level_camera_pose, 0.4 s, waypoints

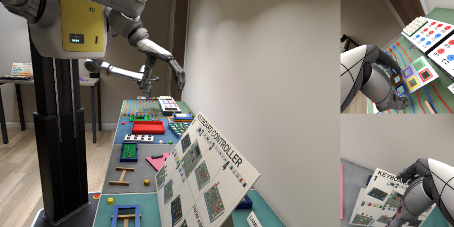R -21 124 729, 6 100 -1, 99 -6 -16, 104, tips 9 -10 133, 25 112 135, 7 113 135, -11 113 131. L -146 377 1682, 0 100 6, 3 6 -100, 54, tips 13 -15 134, 26 -85 135, 7 -86 135, -11 -46 62. Base. Camera 480, 2 28 96, 100 -6 0
R495531432506600499599494484104t500500500i500500500m500500500r500500500 L464594671500600506503506400054t500500500i500500500m500500500r500500500 B500500500

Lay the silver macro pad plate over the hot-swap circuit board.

L484595654502600504463505407039t499493500i499504500m500503499
